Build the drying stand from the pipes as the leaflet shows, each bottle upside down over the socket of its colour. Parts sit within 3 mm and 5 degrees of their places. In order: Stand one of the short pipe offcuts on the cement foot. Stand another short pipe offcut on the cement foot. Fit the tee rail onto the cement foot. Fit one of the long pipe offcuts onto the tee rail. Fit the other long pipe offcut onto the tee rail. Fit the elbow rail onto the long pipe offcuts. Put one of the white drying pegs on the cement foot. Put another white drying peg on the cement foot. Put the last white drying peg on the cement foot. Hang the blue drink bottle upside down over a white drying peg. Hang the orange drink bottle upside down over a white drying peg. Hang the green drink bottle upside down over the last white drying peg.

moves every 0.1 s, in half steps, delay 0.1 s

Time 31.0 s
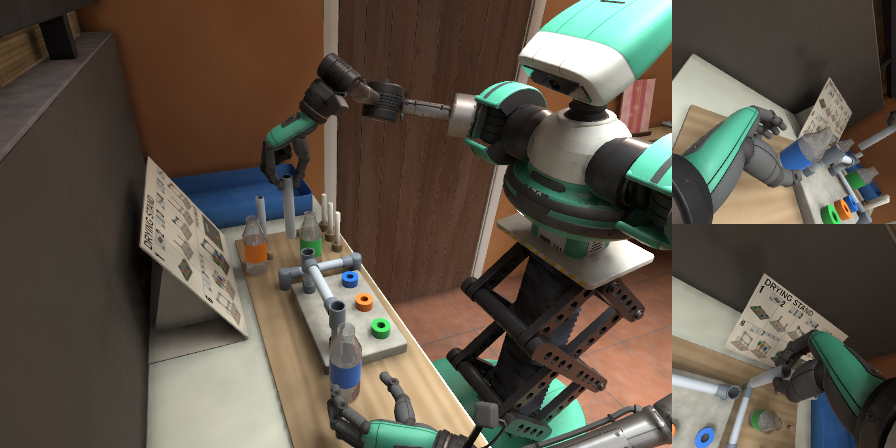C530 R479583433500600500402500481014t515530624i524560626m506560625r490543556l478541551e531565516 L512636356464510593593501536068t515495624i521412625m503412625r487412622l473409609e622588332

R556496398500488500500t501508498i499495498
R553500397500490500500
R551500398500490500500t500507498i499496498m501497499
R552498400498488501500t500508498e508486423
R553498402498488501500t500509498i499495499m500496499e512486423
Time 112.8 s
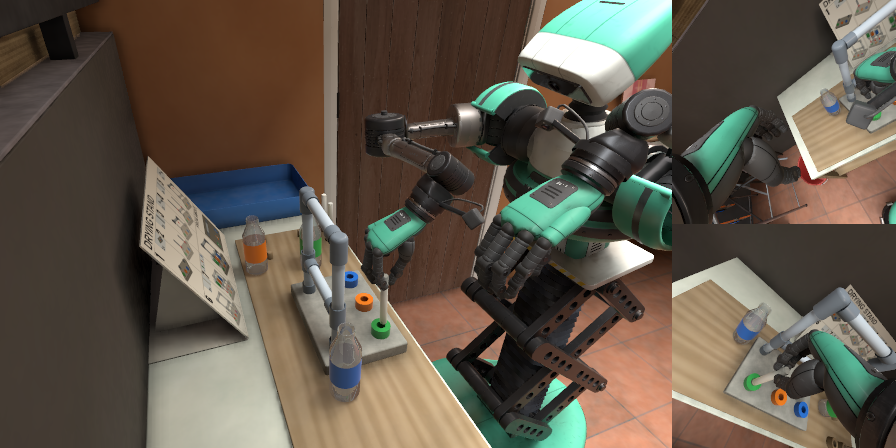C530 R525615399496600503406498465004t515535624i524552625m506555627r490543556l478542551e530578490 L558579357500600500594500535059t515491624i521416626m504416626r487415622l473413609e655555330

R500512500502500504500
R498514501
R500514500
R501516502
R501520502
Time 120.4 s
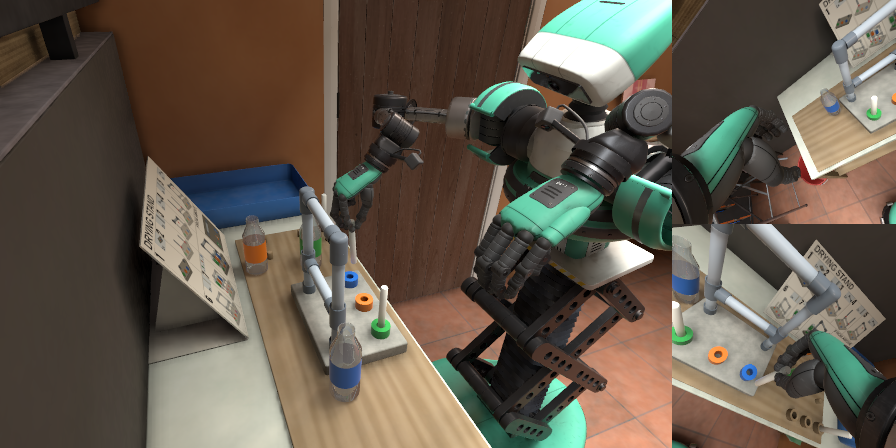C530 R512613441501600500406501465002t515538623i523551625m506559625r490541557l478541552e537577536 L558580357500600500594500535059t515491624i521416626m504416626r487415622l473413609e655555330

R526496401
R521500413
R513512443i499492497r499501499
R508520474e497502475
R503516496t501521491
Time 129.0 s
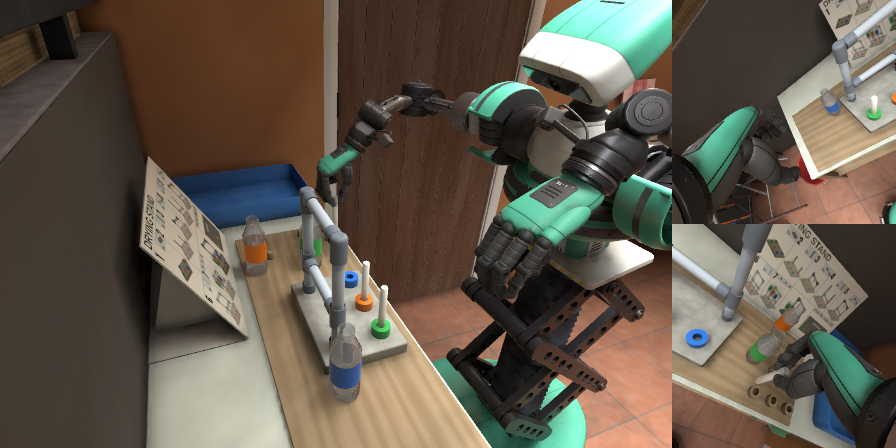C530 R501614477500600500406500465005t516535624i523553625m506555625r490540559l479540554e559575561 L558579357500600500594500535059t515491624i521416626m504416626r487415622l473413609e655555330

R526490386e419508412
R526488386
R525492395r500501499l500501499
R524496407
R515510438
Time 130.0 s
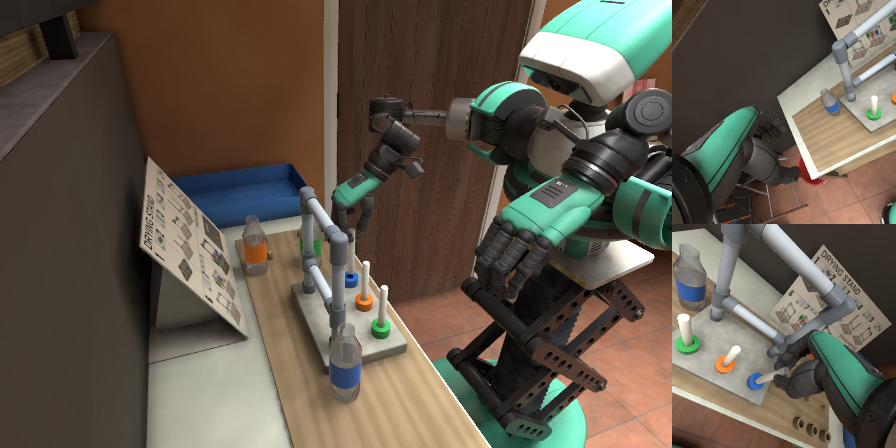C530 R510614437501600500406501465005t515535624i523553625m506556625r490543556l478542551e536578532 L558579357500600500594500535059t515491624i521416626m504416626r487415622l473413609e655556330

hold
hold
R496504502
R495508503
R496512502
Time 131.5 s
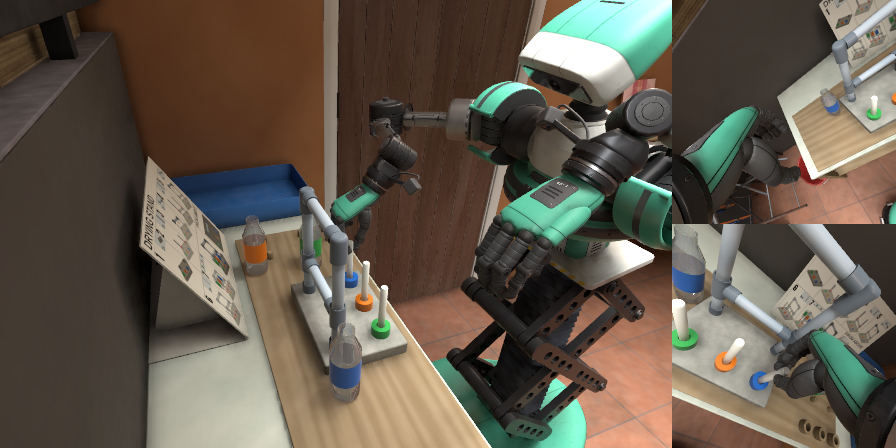C530 R510622437500600500406500465005t515535624i523553625m506555625r490543555l478542551e536580532 L558579357500600500594500535059t515491624i521416626m504416626r487415622l473413609e655556330

hold
R500504500t500513496i499495498m500492497 L494504510503502501500t500502500i500498500m500498500r500498500l500498500
R500502500t500505499i500498499m500497499 L488512521508508503500t500504500i500496500m500496500r500496500l500499500
R500500500t500499500i500501500m500501500 L476524542516516506500i500496500
R500496500t500499500i500501500 L465532561526524508500l501500500
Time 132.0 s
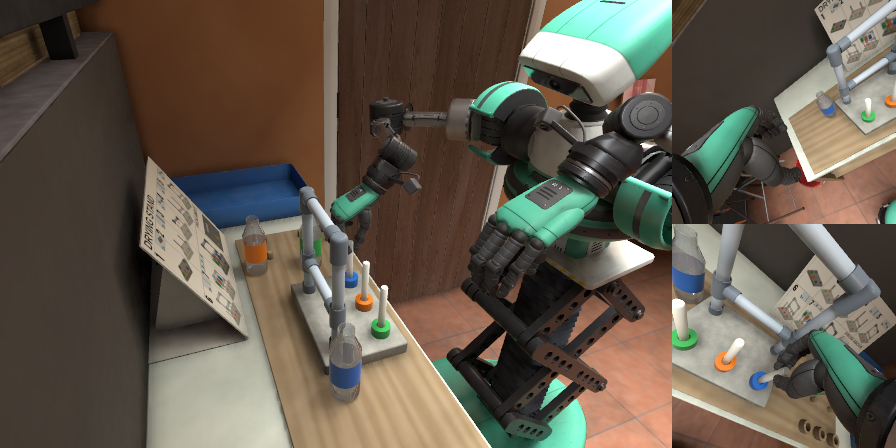C530 R509622437500600500406500465006t515534625i524554625m506556626r490543555l478542551e536580532 L556581360499600504595500532065t515493624i521413626m504413626r487412622l473412609e654556330

R500484500t500498500i499502500m500502500 L456540585536530511500l500499500
R498470501t500498500i500502500m500502500 L452542600544532514500
R494456512500508500500t500495500i500508500m500507500r500499501l500499501 L455540610551530520500l500499500e479508497
R485454525499518498500t500491499i500513500m500512499r500499502l501497503 L459532610557526522500l500498500
R465488548494534501500t500486499i500517500m500515499r500498506l501497504 L463520604562520524500
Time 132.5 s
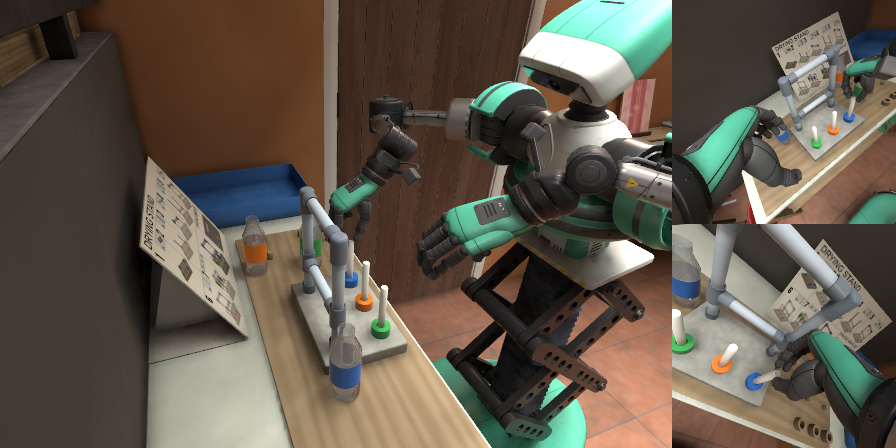C530 R509616439500600500405500468016t515529625i523560625m506562626r490543556l478542551e536579532 L545590384492592538600505508067t515494624i521412626m504412626r487411622l473410609e649558329

R444526560485546505500t500484500i500518500m500517500r500499504l501499505 L464514592564512523500
R429532547470548512500t500482500i500518500m500517500r500499506l500500504 L465506576564502523500
R419508521459540522500t500486500i500514500m500514500r500499505l500500502e521512534 L466500563564496523500
R410484503451532528500t500493500r500499504l500500502 L467498542564488523500
R404476499448524529500r500500502 L469500524563480521500
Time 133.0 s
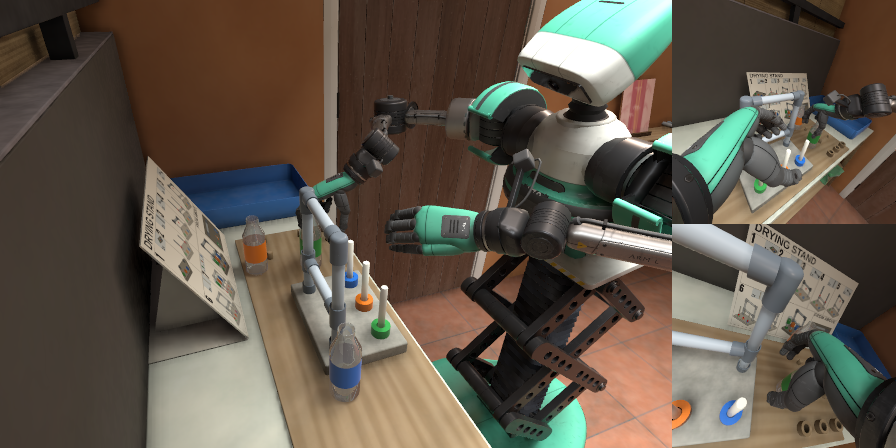C530 R492618447488597479401489503065t515506624i523586625m506586625r490540564l478539557e540580540 L536591406480558579597521509067t515494624i521412626m504412626r487411622l473411609e643563328

R402468493443516529500r500500501l501500502 L471504505560472518500
R404462493441506530500i500501500 L471508490557466517500
R411458489440494528500 L472520469551458514500
R417460493440484524500 L477534451546452509500
R423468506442472518500 L485546436539446504500e480524500
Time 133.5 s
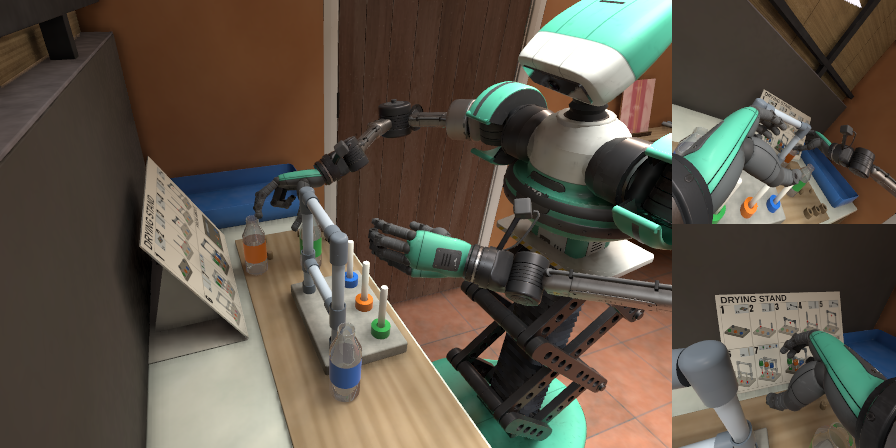C530 R468608444466571438406473520068t515506624i523588625m506588625r490540566l479539559e544584546 L527592404451512586586523546067t515494624i521412626m504412626r487411622l473411609e637568328

R429484527446464512500 L492560426533442500500
R441516561450462502500 L504572420524438495500
R453546587454464491500 L517584419518436491500e492548502
R467570604462474480500e505484511 L532590418513436485500e497550504
R478582603472482473500 L538594422508438483500e491544504
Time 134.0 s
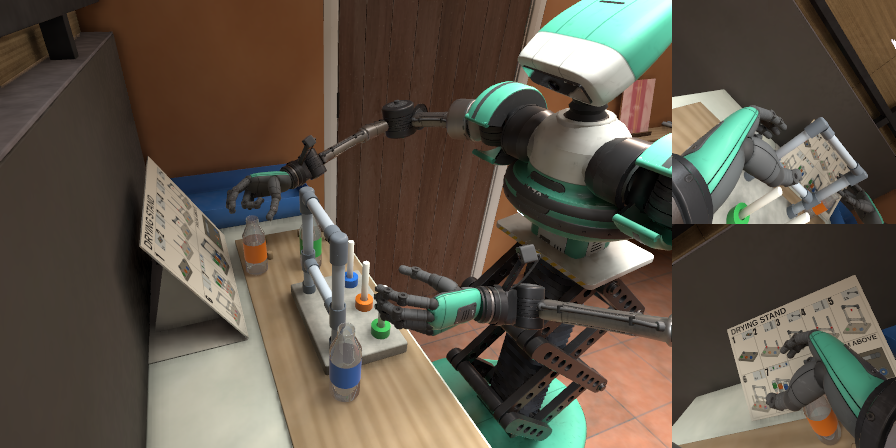C530 R454608452484540410403475506068t515506624i523588625m506588625r490540566l479539559e548586550 L526606386418497556556508582067t515494624i521412626m504412626r487411622l473411609e633577328

R490592587484490470500 L531594430502444481500
R494586567491494471500 L513594443499454483500e469550515
R496566544497498479500 L472582465499472489500
R497540526500498487500 L440564482500488496500
R501518511 L437540494
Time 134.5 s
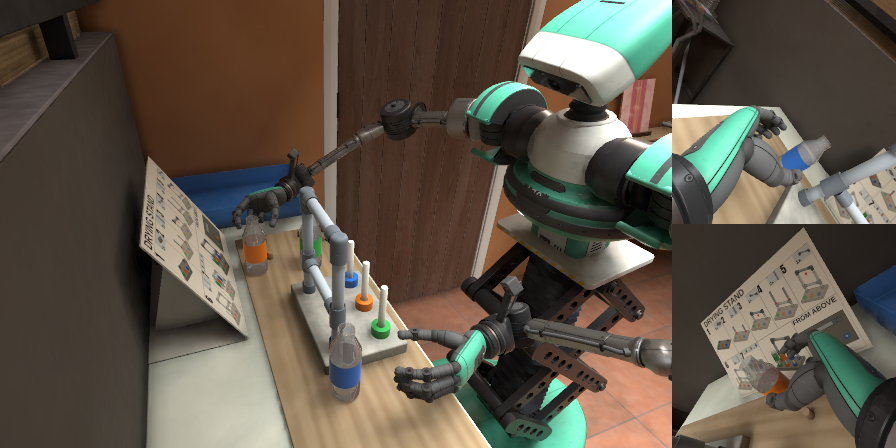C530 R451629472500527404400498499068t515506624i523588625m506588625r490540566l479539559e547586549 L528632368402508517517500599067t515494624i521412626m504412626r487411622l473411609e627589331

R502506504501500497500 L457524498
L480510500
R500496500 L494502501
hold
hold
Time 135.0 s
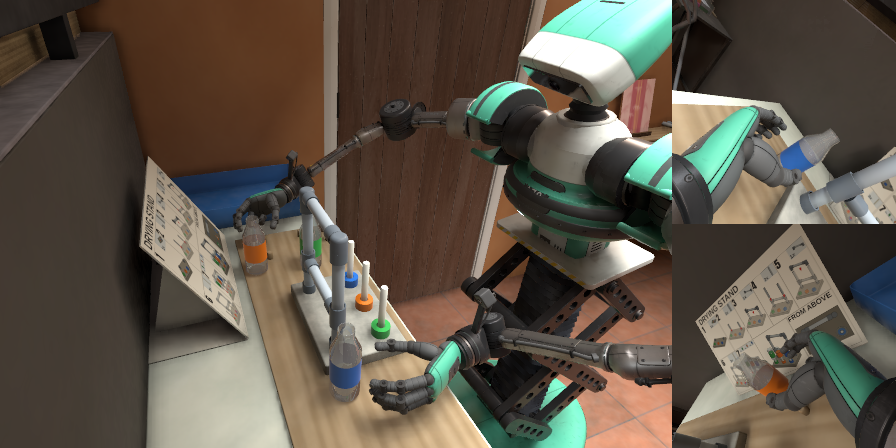C530 R451630473501528404400500499068t515506624i523588625m506588625r490540566l479539559e547586549 L520636368402508516517500599067t515494624i521412626m504412626r487411622l473411609e620592334

hold
L486502504
L471506509
L451508514
L442508512499498498500e452506525
L445504510
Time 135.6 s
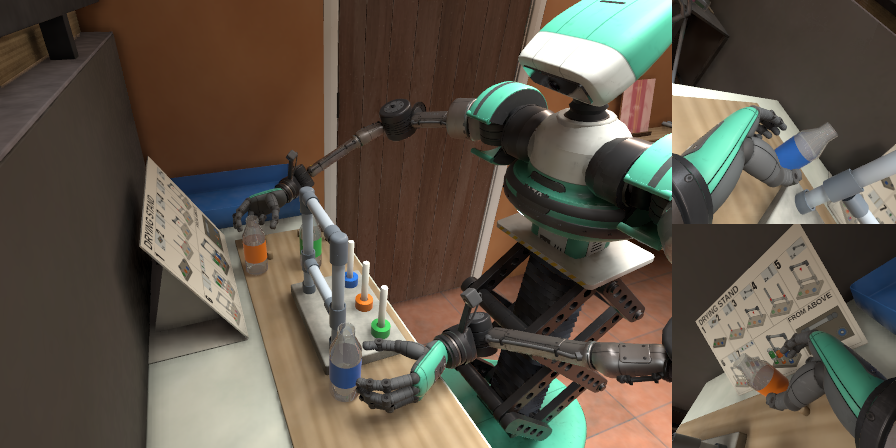C530 R451630473501528404400500499068t515506624i523588625m506588625r490540566l479539559e547586549 L514638370402508517517500599067t515494624i521412626m504412626r487411622l473411609e616594336

L458502509
L478502504
hold
hold
hold
hold
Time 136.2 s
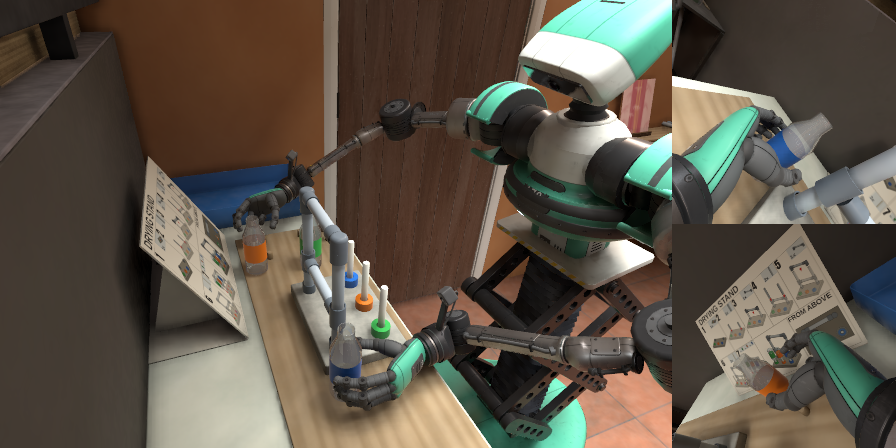C530 R451630473501528404400500499068t515506624i523588625m506588625r490540566l479539559e547586549 L506638371402509516516500599067t515494624i521412626m504412626r487411622l473411609e609595340

L500498500t500497500i500502500m500503500r500503500l499501500
L500498500501502502500t500491500i500508500m500509500r500509500l499506500
Lt500488500i500511500m500512500r500512500l499509500
Lt500495500i500507500m500503499r500506500l500504499
Lt500496500i500502500m500501499r500505500l500504499
Lt501492499i500502499m500502499r500501500l500503500
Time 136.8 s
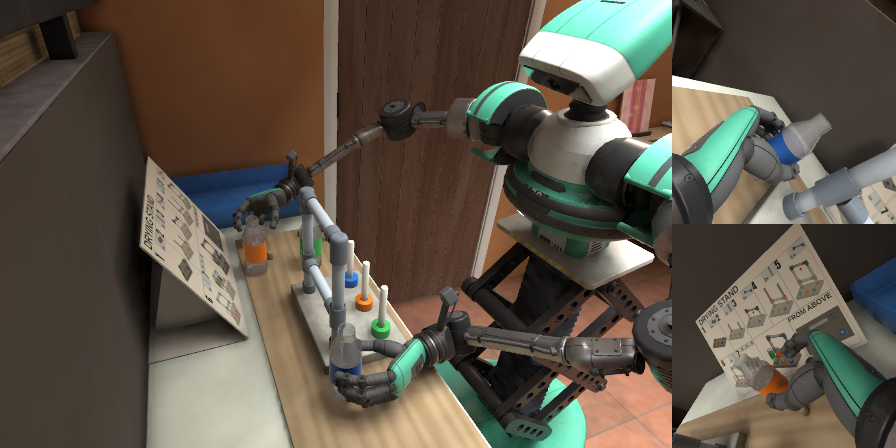C530 R451630473501528404400500499068t515506624i523588625m506588625r490540566l479539559e547586549 L506638371402508517517500599050t515486624i521421626m504421625r487421622l472419609e609595340

Lt501488499i500504500m500504500r500502500
L500496500
L500486500t500489499i500506500m500505500l500503500
L503472501503500501500i500507499m500506499r500503500l500503500
L512456501512502506500t499489498i500507499l500503500
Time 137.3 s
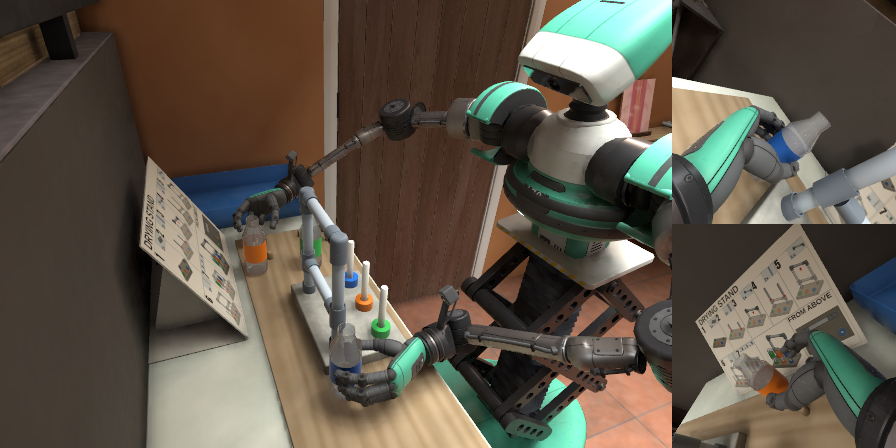C530 R451630473501528404400500499068t515506624i523588625m506588625r490540566l479539559e547586549 L506637371402508517517500599046t516483624i521422626m504422625r487422622l472423610e609595340

L523444502525506510500e533476476
L538436502540512519500r501503499e548476471
L546434505551514524500e561482469
R502500499 L551436509559516527500e566486471
L546434513563518525500
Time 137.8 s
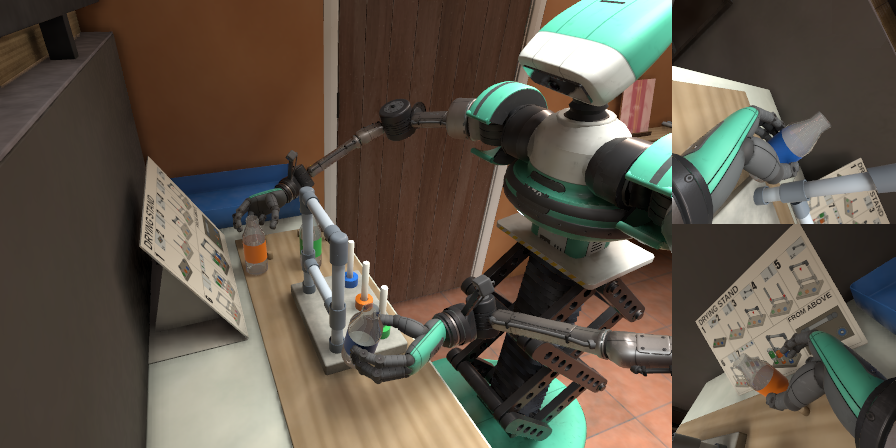C530 R451630473501528404400500499068t515506624i523588625m506588625r490540566l479539559e547586548 L514622372403489524526474593045t515483624i521423625m504423625r488423621l472426610e619590334

L534432521565518525500
L524432528567518524500
L513436536566518522500e517494494
L506438541567518519500e504494498
L498442547568518517500e490498502
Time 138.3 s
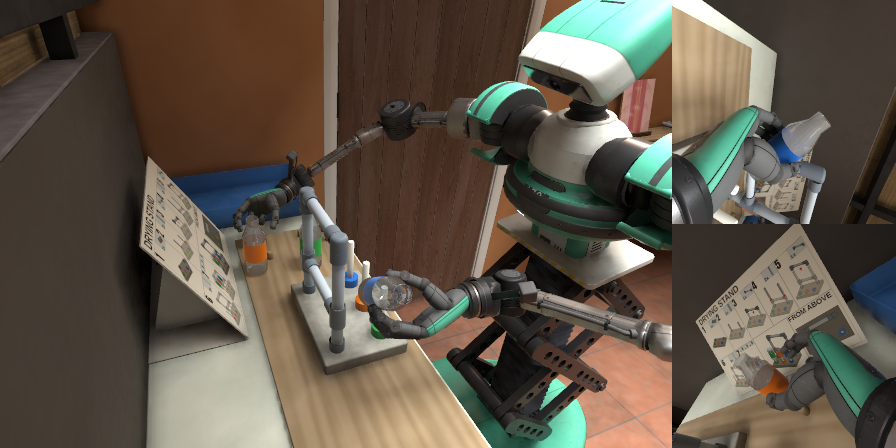C530 R451630473501528404400500499068t515506624i523588625m506588625r490540566l479539559e547586549 L521604379413457522547436561045t515483624i521423625m504423625r488423621l472426610e630588330

L498448552569518514500
L497458559568518512500
L497470563569518509500
L493482570570518507500e458526518
L490492571569516505500e454532524
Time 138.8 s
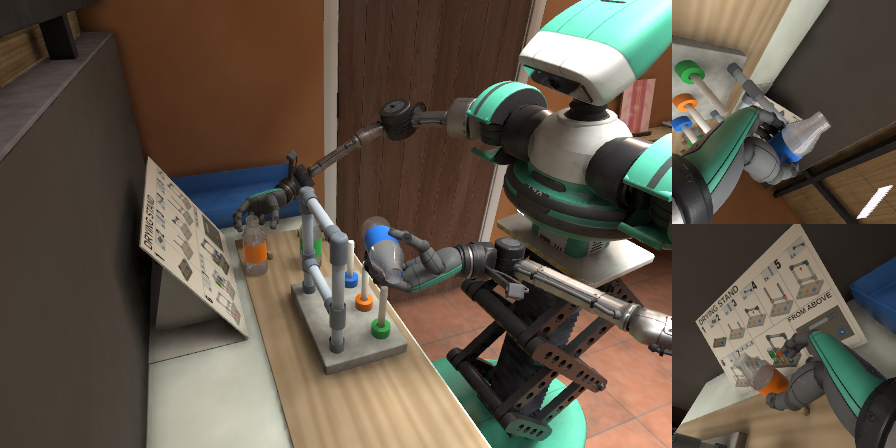C530 R451630473501528404400500499068t515506624i523588625m506588625r490540566l479539559e547586548 L521593390420440505560421514045t515483624i521423625m504423625r488423621l472426610e625590332

L486496573568516503500e452538529
L485498571570518502500e456542534
L485502571571518500500e459544535
L485500571569518496500r500501500e462544540
L483500572568518494500e465544543
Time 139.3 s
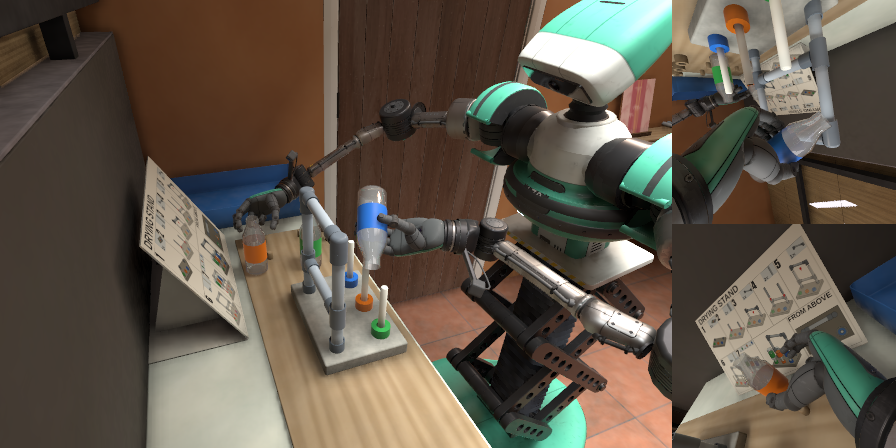C530 R451630473501528404400500499068t515506624i523588625m506588625r490540566l479539559e547586549 L517592409420444477559434454045t515483624i521423625m504423625r488423621l472426610e614600339

L483502572568518494500e468544544
L483502572569518492500
L484500569567518488500
L484498565565518487500
L485498562560516487500e482534546
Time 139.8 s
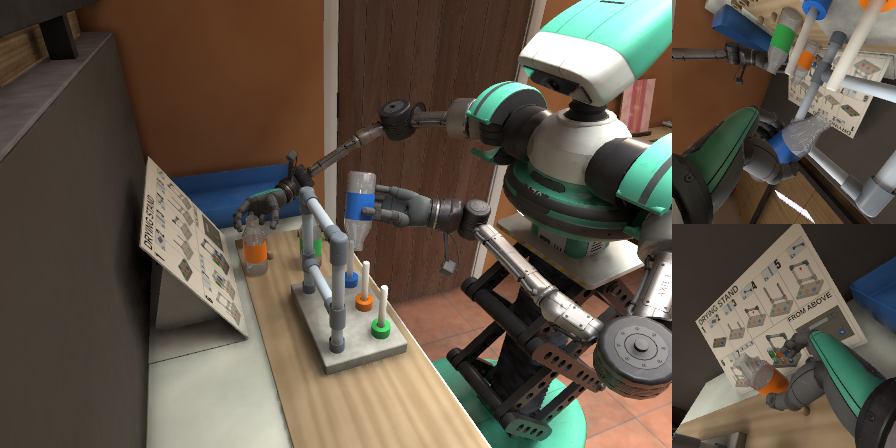C530 R451630473501528404400500499068t515506624i523588625m506588625r490540566l479539559e547586549 L513594425413466464547465419045t515483624i521423625m504423625r488423622l472426610e606611351

L487500553552514489500e484528541
L491500542541512489500e494532538
L494510525527508492500e508536531
L498514514514504496500e516532524
L500514504504502500500
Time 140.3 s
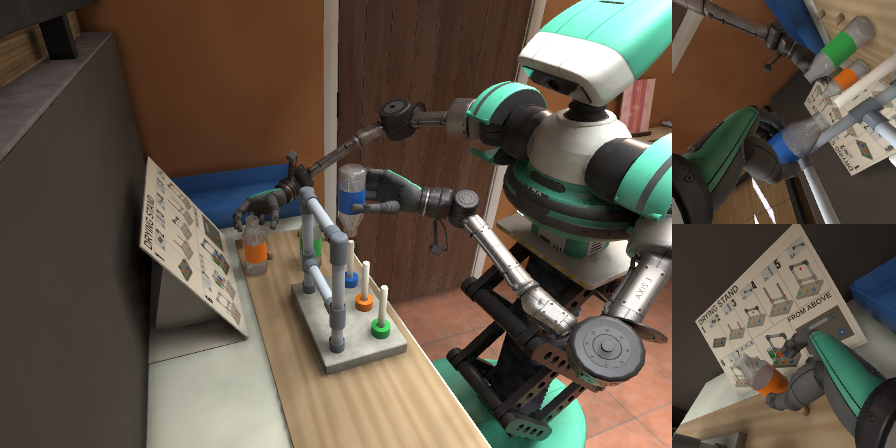C530 R451630473501528404400500499068t515506624i523588625m506588625r490540566l479539559e547586549 L509596437407491465535499406045t515483624i521423625m504423625r488423622l472426610e603620361

hold
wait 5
L500498500
hold
hold
L502498499
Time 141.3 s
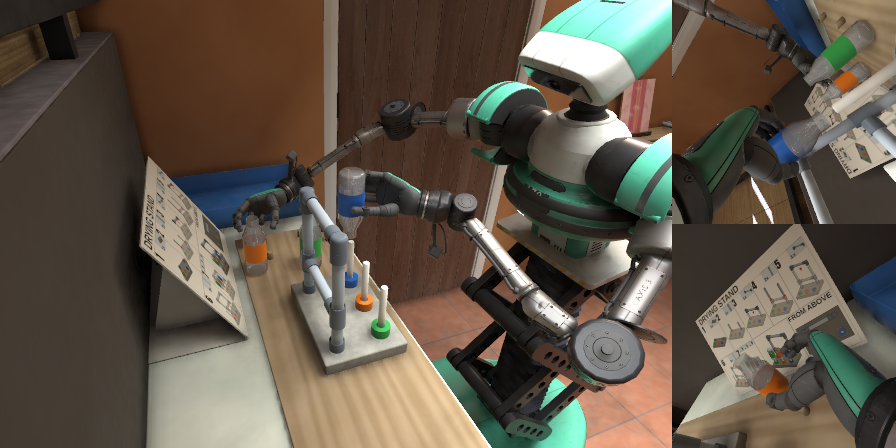C530 R451630473501528404400500499068t515506624i523588625m506588625r490540566l479539559e547586549 L509597437407491465535500406045t515483624i521423625m504423625r488423622l472426610e605622363

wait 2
L502506504497500499500
L504512509493500499500
L505520506493500499500
L504528503
L500546500
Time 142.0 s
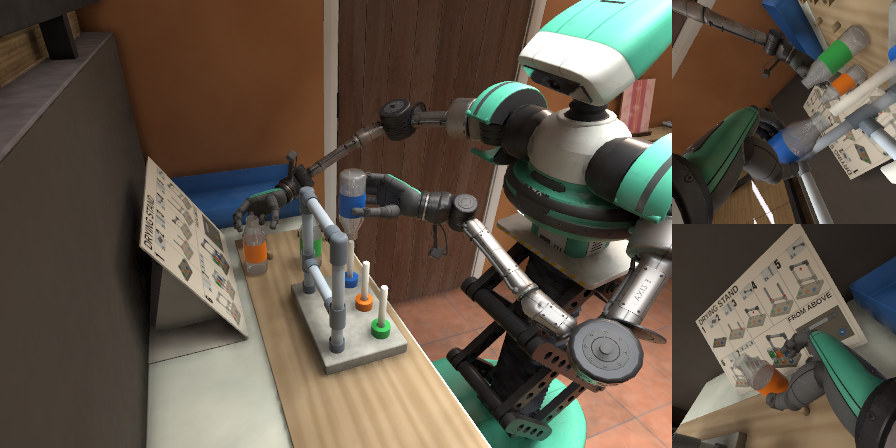C530 R451630473501528404400500499068t515506624i523588625m506588625r490540566l479539559e547586549 L510599438407490466535497406045t515483624i521423625m504423625r488423622l472426610e605622363

L500562500
L500570500e543544521
L500570500e550550531
L500566500e553548537
L502558499e548540537
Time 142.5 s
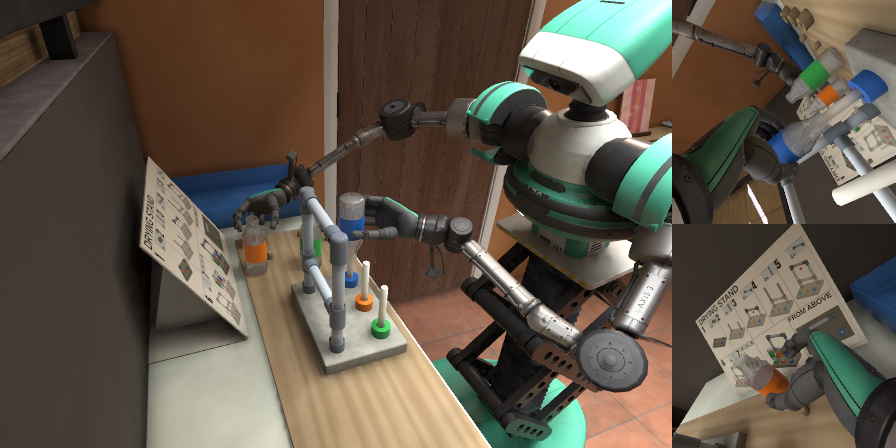C530 R451630473501528404400500499068t515506624i523588625m506588625r490540566l479539559e547586549 L510614438406491466535496406045t515483624i521423625m504423625r488423622l472426610e614631367

L503542501t498489499m501505499r499502500l501501500e540530532
L500530500e527522525
L499518498
L499514498t499488498i500504499l500499500
L500508500
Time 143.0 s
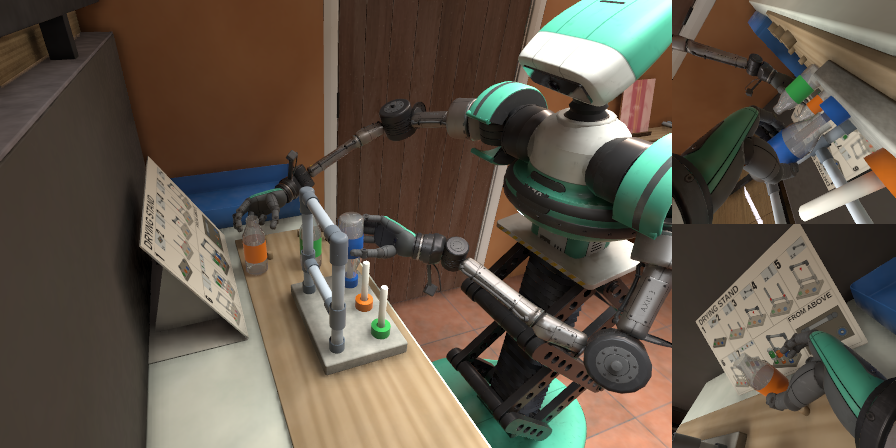C530 R451630473501528404400500499068t515506624i523588625m506588625r490540566l479539559e547586549 L510624438406490466535496406045t515484625i521424625m504423625r487423622l473426610e622638374

hold
hold
hold
L500496500
L500494500
L503496501502500504500
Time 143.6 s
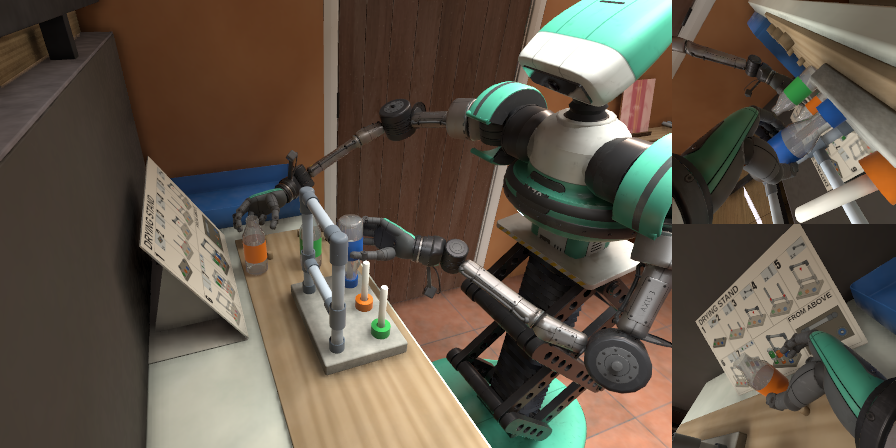C530 R451630473501528404400500499068t515506624i523588625m506588625r490540566l479539559e547586549 L510625438406490466535496406045t515483624i521424625m504423625r487423622l473425610e623638375

L503500501503500505500e518514520
L503504501e523516525
L500506500e517512521
hold
hold
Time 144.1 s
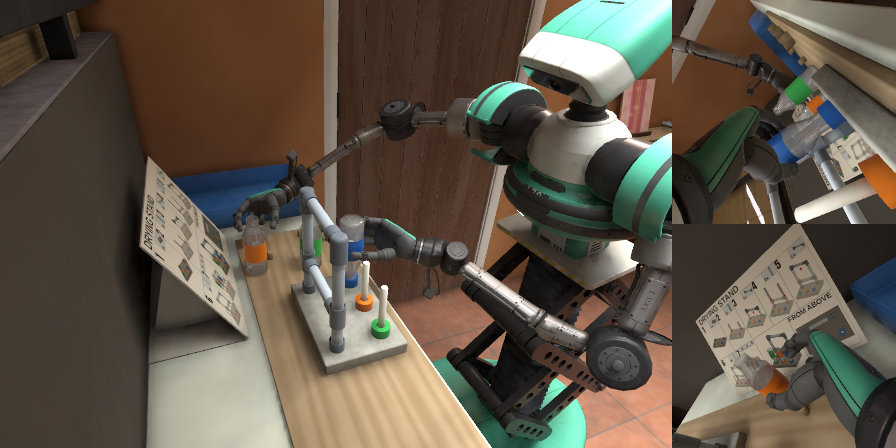C530 R451630473501528404400500499068t515506624i523588625m506588625r490540566l479539559e547586549 L510625439407489466535498406045t515483624i521424625m504423625r487423622l473425610e626641378

hold
R503504488
R506508471
R506514453 Lt501488498r501502500l500499500
R504516443
R503514445
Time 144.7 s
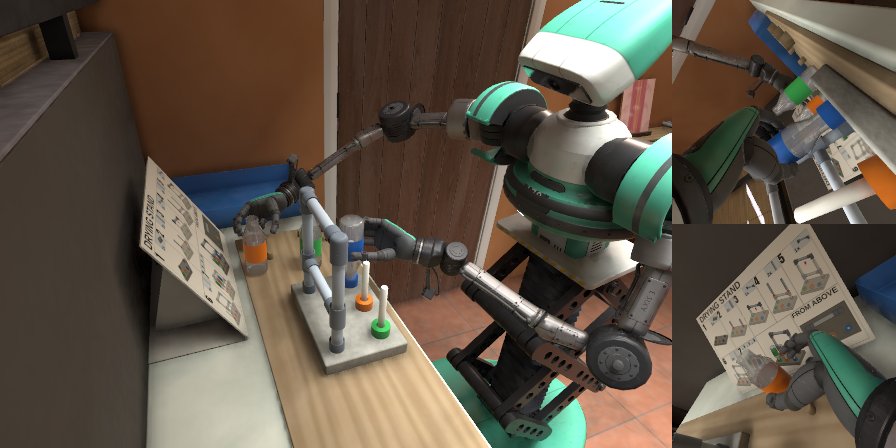C530 R452632468501528404400500499068t515506624i523588625m506588625r490540566l479539559e546587547 L510625439407488466535498406045t515483624i521424625m504423625r487423622l473425610e626641379

R501510460
R499506479
hold
hold
hold
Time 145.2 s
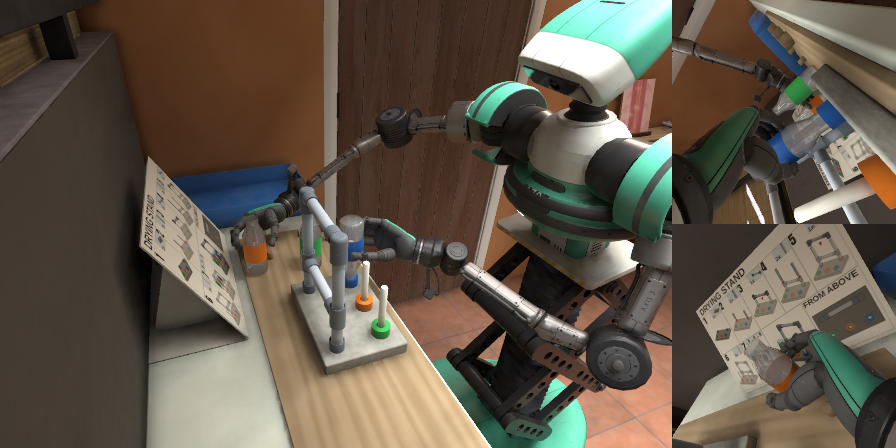C530 R452634460501528404400500499068t515506624i523588625m506588625r490540566l479539559e544590543 L510625438407488466535498406045t515483624i521424625m504423625r487423622l473424610e626641379

R503498501t500506500i500494500m500494500 Lt500494499i500502500m500502499r500501500
Rt500511500i500489500m500489500 Lt499500500i500501500m500501500r500501500
R503498501t500512500i500488500m500488500 Lt500501500i500499500m500499500r500499500l500499500
Rt500502500i500499500m500499500 Lt500501500i500498500m500498500r500498500l500498500
Rt500505500i500499500m500499500r500500498l500500499 Lt500501500i500497500m500497500r500497500l500497500
Rt500510499i500498500m500497499r500500497l500500497 L503500501t500502500i500497500m500497500r500497500l500496500
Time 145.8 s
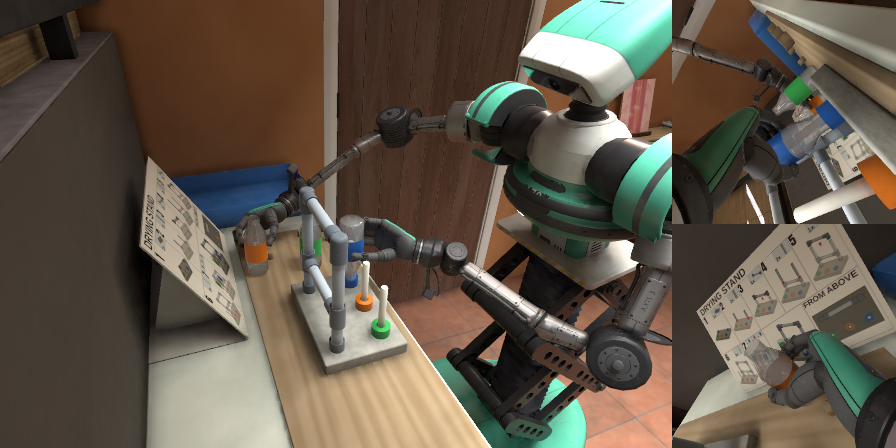C530 R452634460501528404400500499050t515514625i524578625m506579625r490540566l479539559e544590544 L510625438407489466535498406049t515486624i521422625m504422625r487422622l473424610e626641379

Ri500496500m500495499l501500497 L513498505t500508500i500492500m500492500r500492500l500489500
R500496500t501511498i500493499m500492498r500500497 L529498510t500509500i500492500m500492500r500491500
R500486500r500500497l501501498 L558498519
R501474497501500502500t501511499m500492499l500500498 L580500520i500497500l500497499
R504456485505496511500r500500497l500500498 L589500487500508500500e572494455
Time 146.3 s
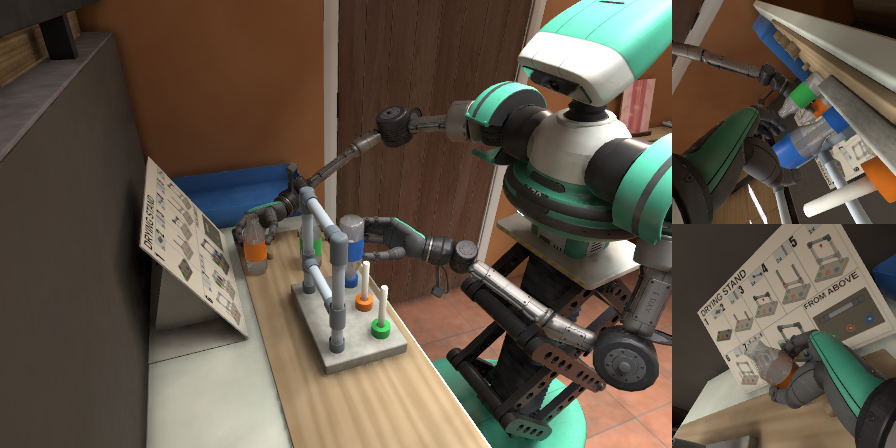C530 R452633460501528404400500499047t515516624i524577625m507579625r490540561l479540555e544589544 L518626441407489466534498406067t514494624i521413625m504412625r487411622l473411609e631642379

R505442469512494521500l500500498 L582500444500518500500e584474416
R506432446519490535500r500501497l500501498 L568498406501526502500e594452396
R509430430527488547500 L560500392501528502500e601438399
R514424422530488554500 L555498388501528502500e602430416
R517418423530490559500r500501498l500501499 L553498388500528500500
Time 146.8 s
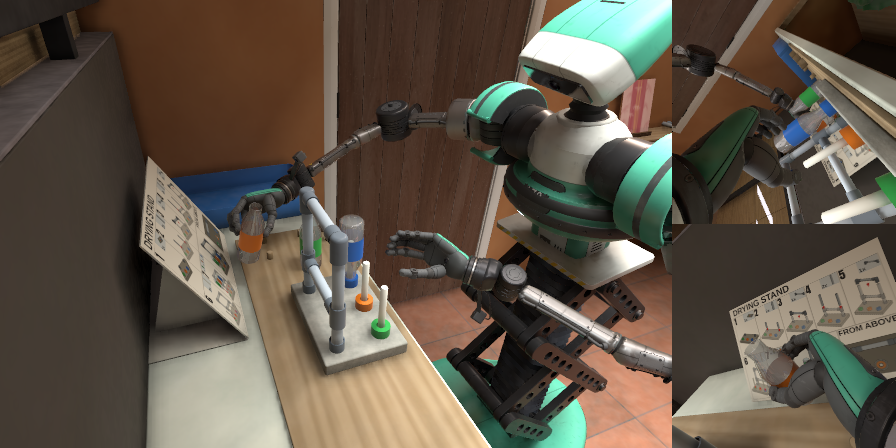C530 R454618449498542409404474490046t515516625i524577625m507578625r490541558l478541552e544585544 L536626425402489483517498401068t514495624i521412625m504412625r487411622l473411609e652634361

R520414426529490561500 L555500388498528501500
R521410428530492563500 L554502386498528501500
R525408431528494564500r499502499l500501499 L553502384501528502500
R532410432527496562500 L553500384501526502500
R537412434526496563500 L553498384501526502500
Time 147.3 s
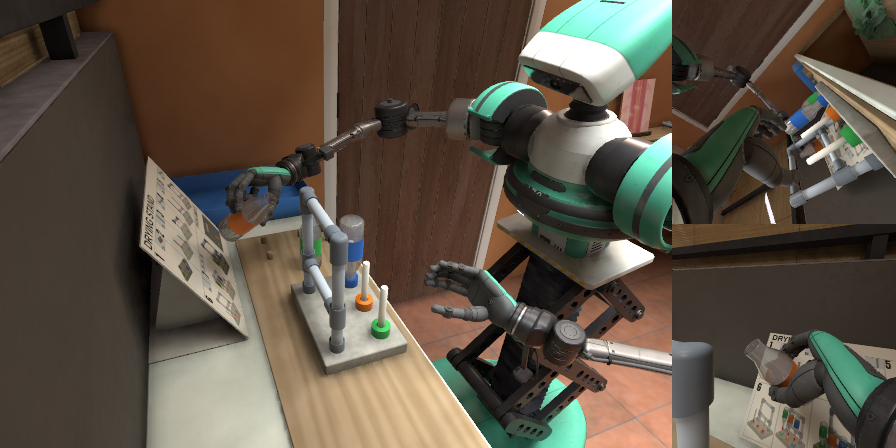C530 R459597431476557422430434473046t515516625i524577625m507578625r490543556l478542551e541583541 L550626399401489509491498400068t514495624i521412625m504412625r487411622l473411609e675620353

R545412437524498564500 L552498387499526503500
R556420436522498565500 L550496390499526503500
R566428433522500565500e488492479 L544498402501524502500
R577440433522500565500 L533496425500518500500
R589448431520500566500 L520498449500510500500
